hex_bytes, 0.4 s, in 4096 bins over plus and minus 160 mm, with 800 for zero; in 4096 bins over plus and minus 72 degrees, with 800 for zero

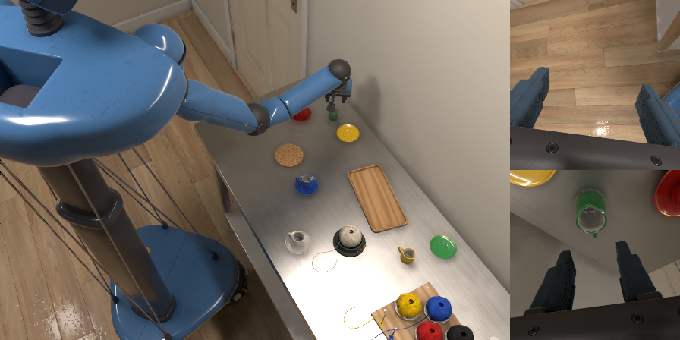R 198 1348 1234, 5 93 36, -99 0 12, 45. L -483 1350 1295, 30 87 40, 20 35 -91, 94. Base. Camera 1441, -5 82 57, 100 6 0

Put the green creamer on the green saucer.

79D813A768037FA814C37800800800800800800000800800800
